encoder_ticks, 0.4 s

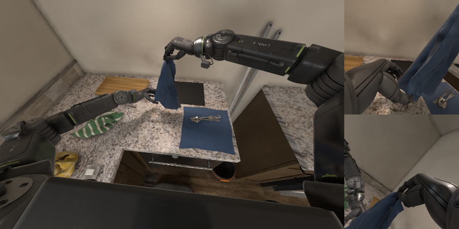R joints 101 29 -103 84 -7 24 104, 576 70 1292, 14 63 -76, 17 74 65, 0, tips 15 45 100, 19 50 106, 2 43 104, -10 41 103, -24 42 92. L joints 49 54 -68 93 102 -18 30, 573 137 1063, -1 -84 -54, -100 1 0, 56, tips 13 -6 105, 17 -74 105, 3 -75 105, -11 -75 102, -23 -76 91. Torso joints 880. Base. Head 6 54. Camera 127 8 1540, 58 6 -81, 10 -100 0
3202,2377,880,3005,1971,2325,3229,0,15,45,100,19,50,106,2,43,104,-10,41,103,-24,42,92,2607,2659,1272,3107,3203,1841,2386,56,13,-6,105,17,-74,105,3,-75,105,-11,-75,102,-23,-76,91,880,0,0,2048,2113,2666

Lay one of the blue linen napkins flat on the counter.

3202,2377,880,3005,1971,2326,3229,0,17,65,86,16,27,96,4,36,100,-10,41,103,-24,42,92,2607,2659,1272,3107,3203,1841,2386,35,13,-17,104,17,-67,105,3,-71,105,-11,-68,102,-23,-70,92,880,0,0,2048,2113,2666
